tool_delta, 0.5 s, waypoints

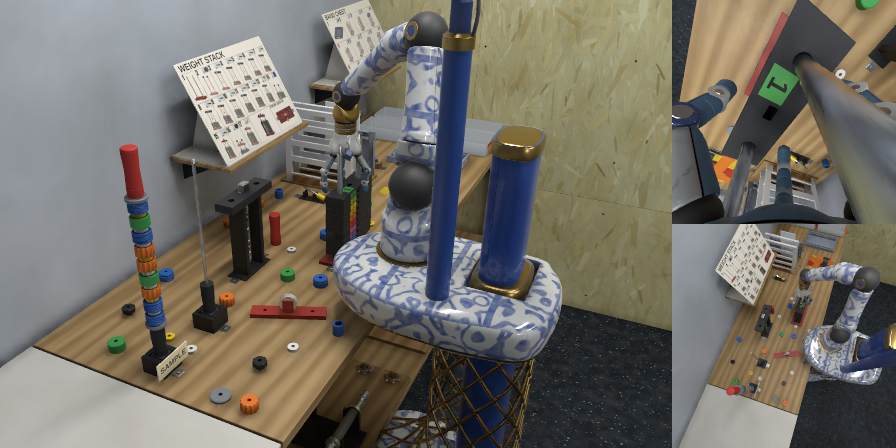R 22 737 1655, -2 100 -3, -91 -1 42, 107, tips 0 -62 147, 53 31 147, -53 31 147. Base. Camera 955, 0 46 89, 100 0 0

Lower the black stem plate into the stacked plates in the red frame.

R514497402501500500503t500499500i501501500m499501500 B500500500
